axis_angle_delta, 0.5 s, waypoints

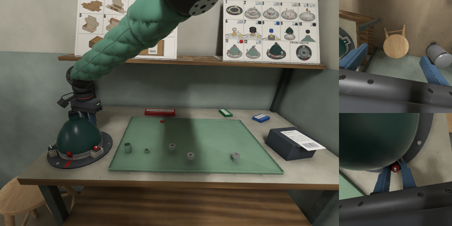R 831 110 45, -1 0 -100, 25 97 0, 23. L 571 438 296, 0 0 -100, 0 100 0, 110. Base. Camera 256 -224 401, 90 -1 -44, 1 -100 3

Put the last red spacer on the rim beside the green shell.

right position: 0.0 -0.1 1.6; rotation: 0.23 -0.97 -0.02 0.4; gripper: 2.3
left position: 0.0 0.0 0.0; rotation: 0.99 0.13 -0.09 0.1
base: 0.0 0.0 0.0
